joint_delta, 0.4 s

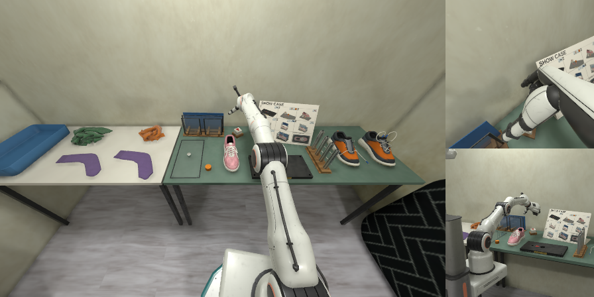R joints -13 63 33 -33 37 79, 1021 209 232, 50 50 -71, 70 -71 0, 94, tips 22 -14 176, 22 142 178, 9 62 106, -14 57 94, -30 55 85. Torso joints 491. Base. Camera 25 170 763, 72 12 -68, 16 -99 0

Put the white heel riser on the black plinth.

R500518559457420595469t500523501i500479500m500500500r500500501l501500500
